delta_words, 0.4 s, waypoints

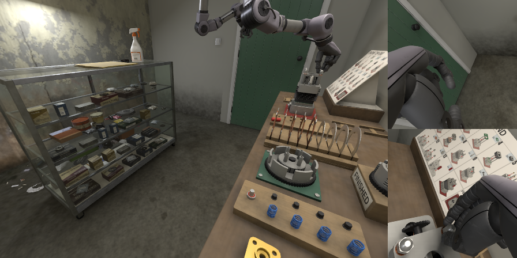R 662 110 892, -1 100 1, 98 1 21, 6, tips 14 36 124, 21 58 126, 5 54 124, -12 43 56, -28 40 51. L 426 -54 1534, 0 100 0, -94 0 -33, 13, tips 15 -27 109, 23 -66 110, 5 -43 74, -11 -40 66, -27 -37 59. Base. Camera 1143, 0 46 89, 100 -1 0

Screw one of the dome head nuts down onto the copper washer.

R away 2 tipnear 1 cw 54 close 6t504520492i499487495m500493496r500500500l500500500 L away 1 open 1t500500499i500500500m500500500r500500500l500500500 B500500500
